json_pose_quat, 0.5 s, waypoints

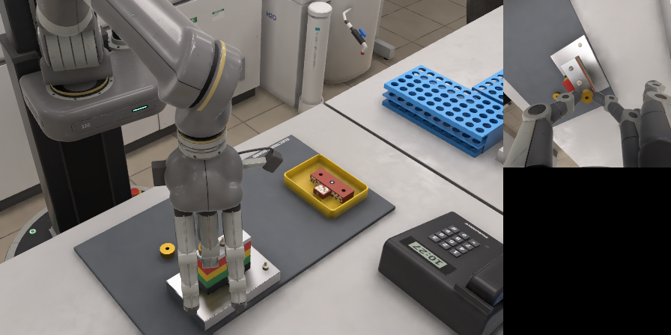R 707 -30 131, 0 0 -100, 92 -40 0, 19, tips 0 -22 176, 30 107 171, 0 20 178, -30 101 174. Base. Camera 1232 -297 769, -64 41 -65, 53 85 2
{"arm": {"position": [0.707, -0.030, 0.131], "rotation": [0.000, 0.836, 0.549, 0.000], "gripper": 0.019, "thumb": [0.000, -0.022, 0.176], "index": [0.030, 0.107, 0.171], "middle": [0.000, 0.020, 0.178], "ring": [-0.030, 0.101, 0.174]}, "base": [0.000, 0.000, 0.000]}

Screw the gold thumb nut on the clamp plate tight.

{"arm": {"position": [0.707, -0.031, 0.131], "rotation": [0.000, 0.937, 0.349, 0.001], "gripper": 0.003, "thumb": [0.000, -0.012, 0.172], "index": [0.030, 0.109, 0.170], "middle": [0.000, 0.003, 0.171], "ring": [-0.030, 0.096, 0.176]}, "base": [0.000, 0.000, 0.001]}
